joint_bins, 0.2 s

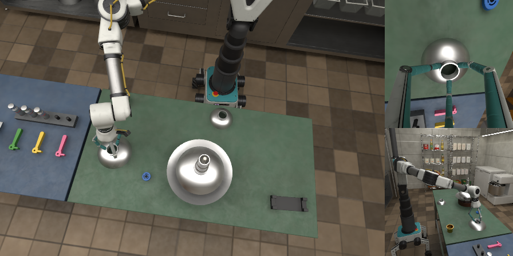R joints 82 61 -103 73 82 -60 49, 634 -589 50, 17 -11 -98, 83 -52 20, 48, tips 0 -30 198, 27 16 199, -26 16 199. Torso joints 376. Base. Camera 913 -261 1105, -35 3 -93, -3 100 5

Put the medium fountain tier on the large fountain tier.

131 130 129 131 128 125 128 48 128 128 128 128 128 128 128 128 128 128 128 128 128
